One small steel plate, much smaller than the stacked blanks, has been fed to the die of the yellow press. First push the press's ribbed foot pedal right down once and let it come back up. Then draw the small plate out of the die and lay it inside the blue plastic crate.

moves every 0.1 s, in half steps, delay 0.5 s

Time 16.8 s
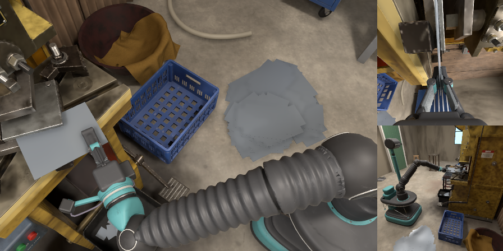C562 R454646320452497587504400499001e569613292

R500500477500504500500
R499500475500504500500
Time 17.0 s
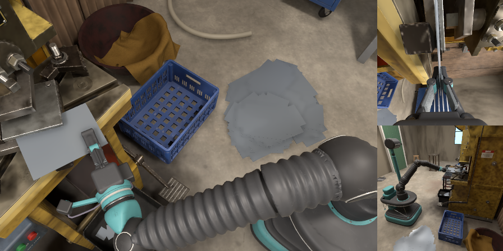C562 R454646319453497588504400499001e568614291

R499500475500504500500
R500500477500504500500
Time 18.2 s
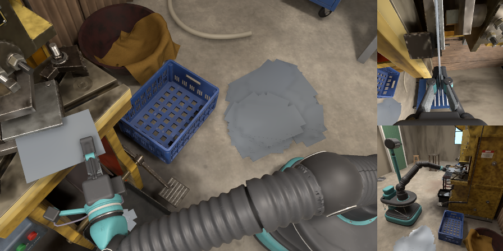C562 R454646315466498594504400500001e562621287

R497500474500502500500
R497502474500502500500
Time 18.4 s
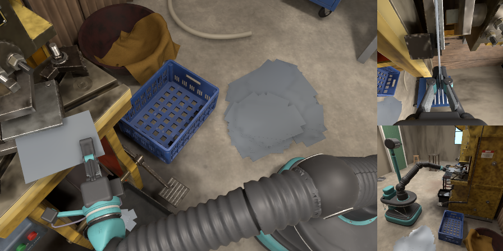C562 R453646314468499595504400500001e561623286

R497502474502502499500
R497502475502502499500
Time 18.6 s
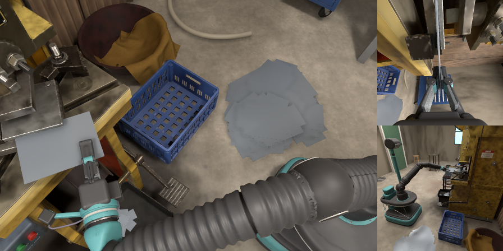C562 R453646313471499596504400500001e560625285

R498500477
hold
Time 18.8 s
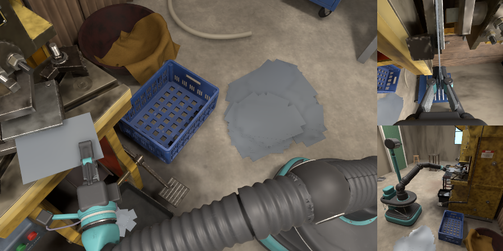C562 R453646312472499596504400500001e559626285

hold
hold
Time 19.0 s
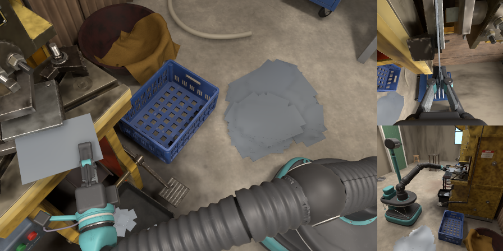C562 R453646312474499597504400500001e558628284

R510498505
R526496507501498497500
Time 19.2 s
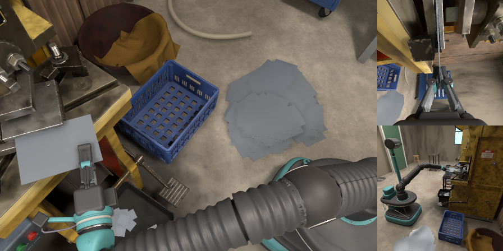C562 R453646311476498597504400499001e557629284

R545494507500500496500
R556494501500500496500
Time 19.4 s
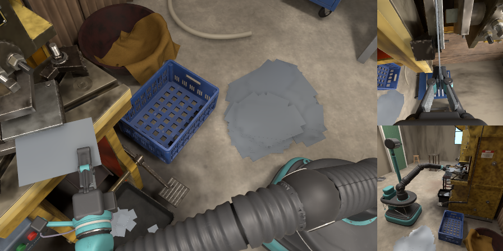C562 R453646308475498597504400499001e557629282

R568496500
R580498502
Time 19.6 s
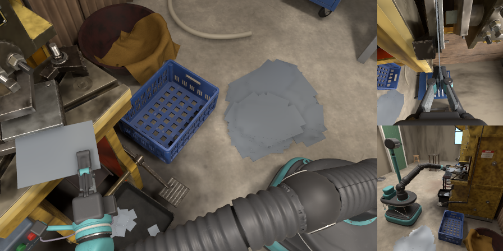C562 R453646308475498597504400499001e558628282

R596498517500494500500
R610498538500488500500
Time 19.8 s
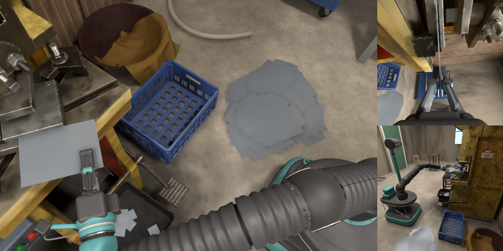C562 R456646309474498596502400498000e562623283

R608498566498480501500
R595504588497474499500
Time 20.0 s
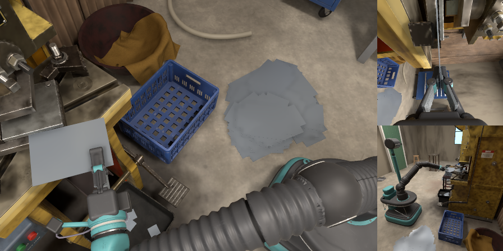C562 R463645309474498596501400498000e567617284

R585504603495470498500
R580506607493468498500
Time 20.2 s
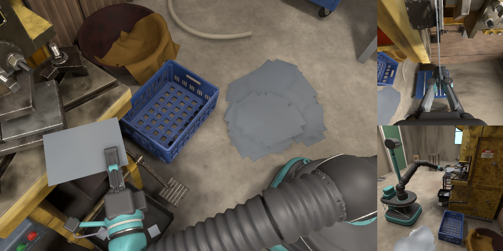C562 R471646310473498596501400498000e574610286

R575512611490466495500
R567522612489466493500
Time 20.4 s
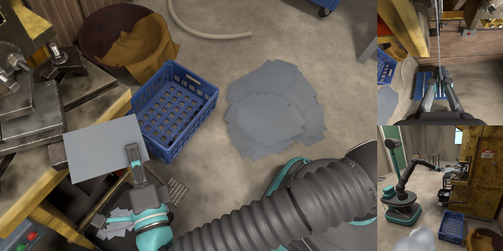C562 R483645315467497594501400497000e586600291

R558536611488470490500
R548550610487474488500
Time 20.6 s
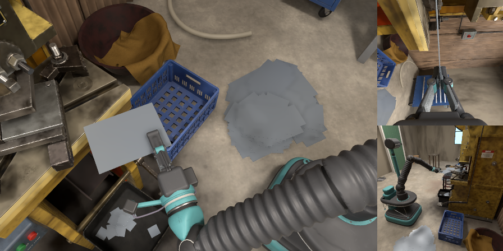C562 R492646325457498590500400498000e598592298

R534566609484482487500
R523578607484490485500
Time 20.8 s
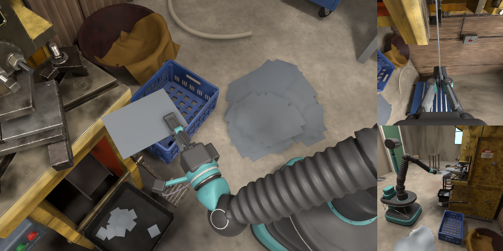C562 R501647336446501584500400501000e611587305

R510588601483496483500
R502592597484500485500
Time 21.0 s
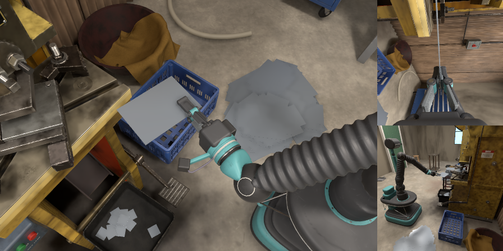C562 R507649348436506576496400504000e621584310

R494598592486502484500
R488602588486502484500
